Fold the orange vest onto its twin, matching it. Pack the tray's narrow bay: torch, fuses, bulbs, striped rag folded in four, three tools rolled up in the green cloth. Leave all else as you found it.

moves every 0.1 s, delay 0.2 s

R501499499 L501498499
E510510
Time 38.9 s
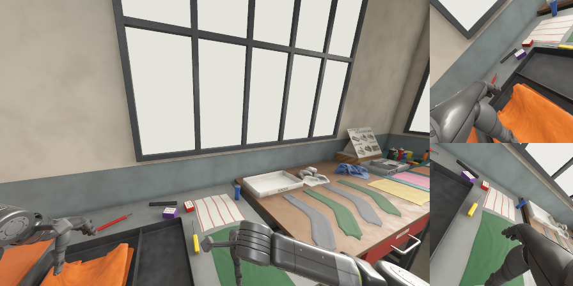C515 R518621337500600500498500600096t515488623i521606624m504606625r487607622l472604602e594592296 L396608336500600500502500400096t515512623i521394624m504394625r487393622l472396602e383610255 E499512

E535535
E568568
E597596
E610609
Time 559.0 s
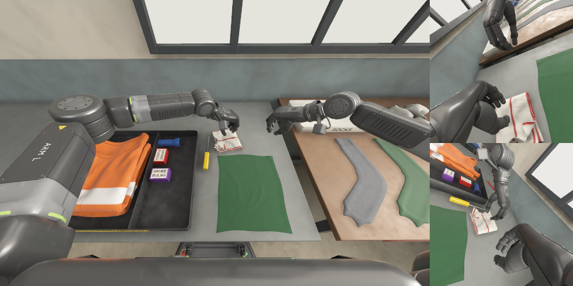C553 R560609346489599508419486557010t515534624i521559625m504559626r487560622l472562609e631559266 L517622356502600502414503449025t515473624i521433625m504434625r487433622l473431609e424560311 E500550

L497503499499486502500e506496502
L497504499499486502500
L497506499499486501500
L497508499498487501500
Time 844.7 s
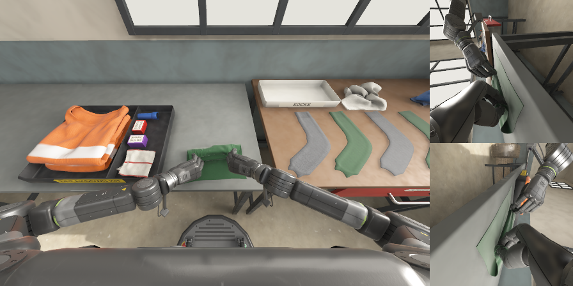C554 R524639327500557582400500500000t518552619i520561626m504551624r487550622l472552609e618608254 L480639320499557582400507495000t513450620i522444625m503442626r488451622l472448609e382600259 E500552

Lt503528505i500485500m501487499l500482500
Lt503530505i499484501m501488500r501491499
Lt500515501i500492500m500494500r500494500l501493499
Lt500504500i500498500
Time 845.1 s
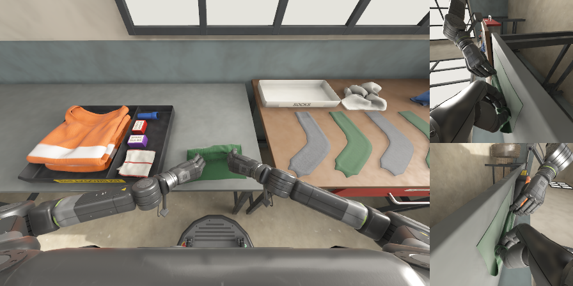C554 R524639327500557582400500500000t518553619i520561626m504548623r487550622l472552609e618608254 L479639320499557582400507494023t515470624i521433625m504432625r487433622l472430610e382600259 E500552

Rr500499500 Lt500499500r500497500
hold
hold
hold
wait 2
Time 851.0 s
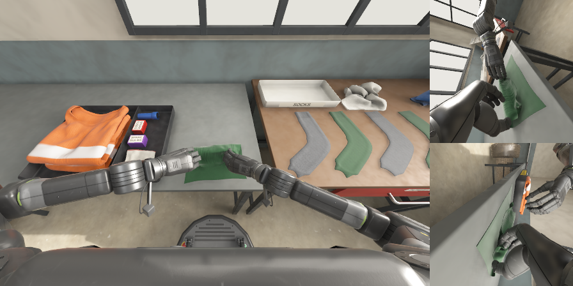C554 R524639327500557582400500500034t515522624i521572625m504571625r487572622l472574609e618608254 L476626314500581559402511486035t515478624i521428625m504428625r488428622l472426609e376585265 E500552

hold
R500498499499500500500
R500497497498500500500
R501495494497500500500
R501494493497500499500
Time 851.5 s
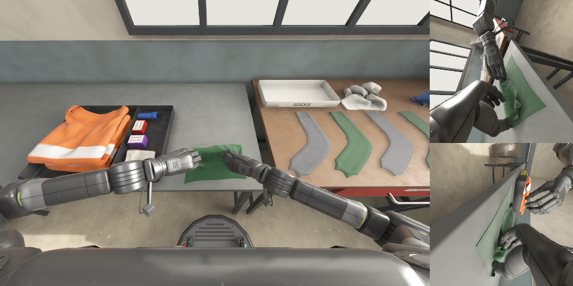C554 R524639327500557582400500500034t515522624i521572625m504571625r487572622l472574609e618608254 L476626314500581559402511486035t515478624i521428625m504428625r488428622l472426609e376585265 E500552

R502492493496500499500
R501491494495500500500
R502490495495500501500
R502491495494500501500
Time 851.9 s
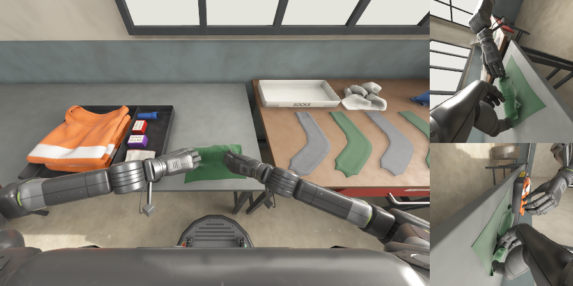C554 R525637324500561579400500500034t515522624i521572625m504571625r487572622l472574609e619606255 L476626314500581559402511486035t515478624i521428625m504428625r488428622l472426609e376585265 E500552

R503490495494501501500
R503490496494502501500
R503490496494502501500
R504491497494502502500
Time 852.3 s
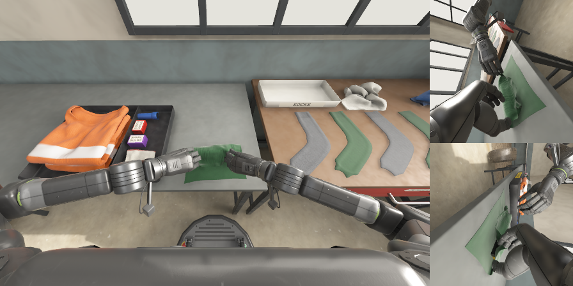C554 R526633322500568573400499501034t515522624i521572625m504571625r487572622l472574609e621602258 L476626314500581559402511486035t515478624i521428625m504428625r488428622l472426609e376585265 E500552

R504491497494503502500
R504491498494503502500
R503492499494503502500
R504493499494503503500
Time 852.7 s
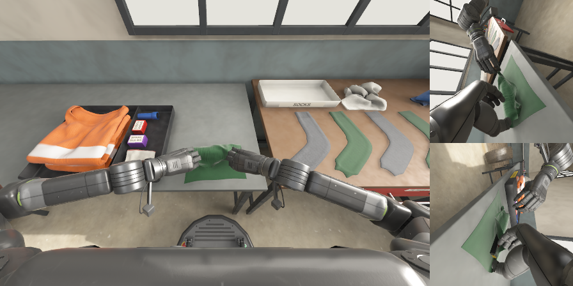C554 R527630320501574567400496505034t515522624i521572625m504571625r487572622l472574609e622599259 L476626314500581559402511486035t515478624i521428625m504428625r488428622l472426609e376585265 E500552

R504492499494503503500
R504492500494503503500
R503493500495502502500
R502495501497501502500
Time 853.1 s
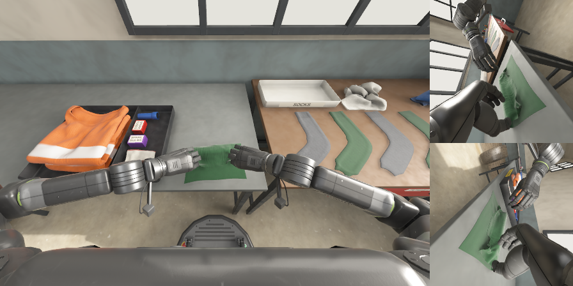C554 R528627320500579562401494509034t515522624i521572625m504571625r487572622l472574609e623598260 L476626314500581559402511486035t515478624i521428625m504428625r488428622l472426609e376585265 E500552

R501497501498501501500
hold
R500500500
hold
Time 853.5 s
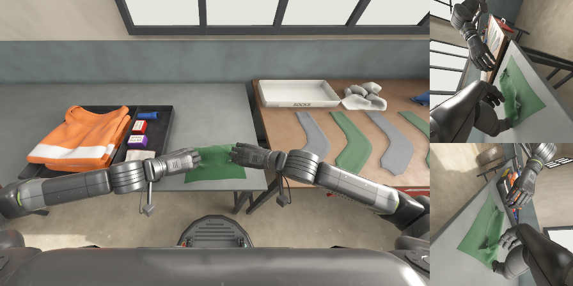C554 R529626320500581558401492511034t515522624i521572625m504571625r487572622l472574609e624596261 L476626314500581559402511486035t515478624i521428625m504428625r488428622l472426609e376585265 E500552

hold
B496500500
B485500500
B474500500
B472500500
L500498496500500500500 B479500500
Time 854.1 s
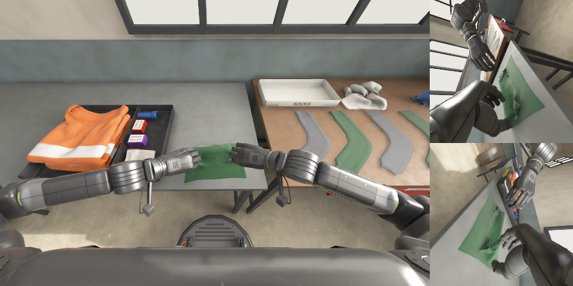C554 R529627318500582558401492511034t515522624i521572625m504571625r487572622l472574609e624596258 L476627313500581558402510485035t515478624i521428625m504428625r488428622l472426609e376585262 E500552

hold
hold
hold
hold
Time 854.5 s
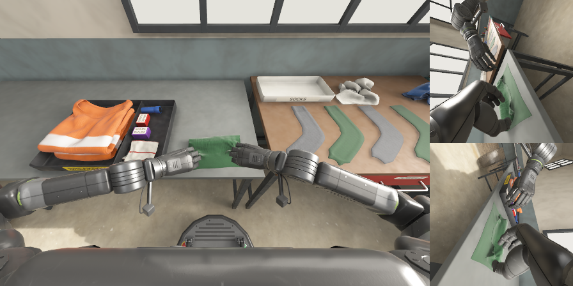C554 R527619319501581559401492512034t515522624i521572625m504571625r487572622l472574609e621589261 L474619314501581559402511486035t515478624i521428625m504428625r488428622l472426609e374579267 E500552

hold
hold
hold
hold
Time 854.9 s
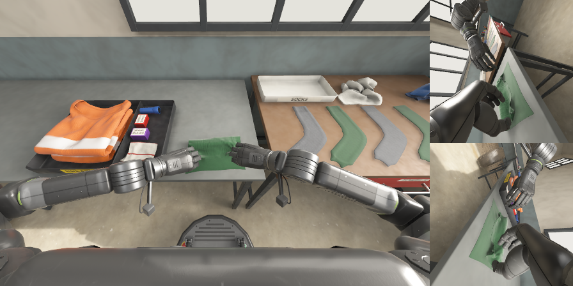C555 R528622317500581558401492511034t515522624i521572625m504571625r487572622l472574609e623592258 L475622312500581558402510486035t515478624i521428625m504428625r488428622l472426609e375581263 E500552

hold
R499499503499502500500t500497500i500502500m500503500r500503500l500503500 L499499501
R498497505497504500500t500491500i500508500m500509500r500508500l500508500 L498499501
R496496508495507500500t500487500i500512500m500513500r500512500l500512500 L497498502
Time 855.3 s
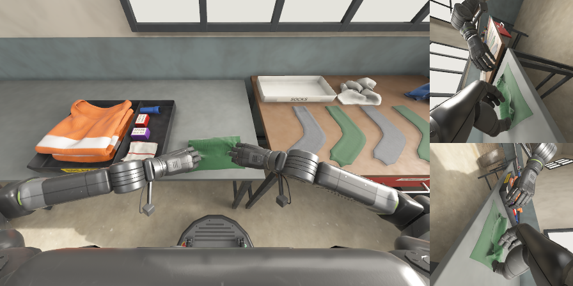C555 R528622318500581558401492511034t515522624i521572625m504571625r487572622l472574609e623592259 L475622313500581558402511486035t515478624i521428625m504428625r488428622l472426609e375581264 E500552

R495495510493509501500t500490500 L495498504
R493494513492512501500 L494498505
R493494515491514501500 L493498505
R492495516491515502500 L493498505
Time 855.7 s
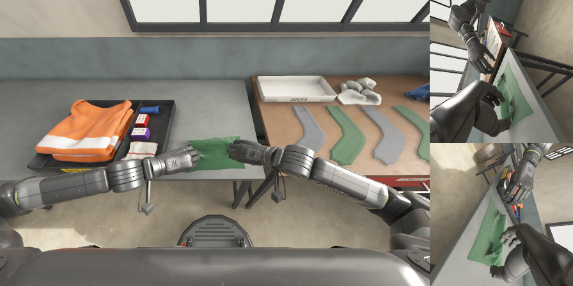C555 R527621321504585553402493520057t515511624i521583625m504583625r487583622l472586609e619595263 L473622314500581558402511486035t515478624i521428625m504428625r488428622l472426609e374580263 E500552

R491495516491516502500 L493498505
R491496516491516503500 L493498505
R491497516491516503500 L493498505
R491498516492516504500 L493498505
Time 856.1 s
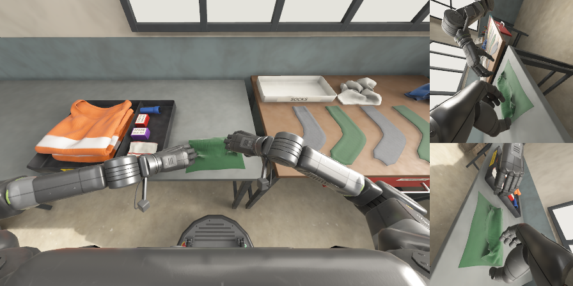C555 R524620326512591540409494540060t515509624i521584625m504585625r487585622l472586609e610600272 L471621316500581558402511486035t515478624i521428625m504428625r488428622l472426609e373577262 E500552

R491498516493516504500 L493498504
R491498515493516504500 L493499504
R491499515493517504500 L493499504
R491500515494517505500 L493499505
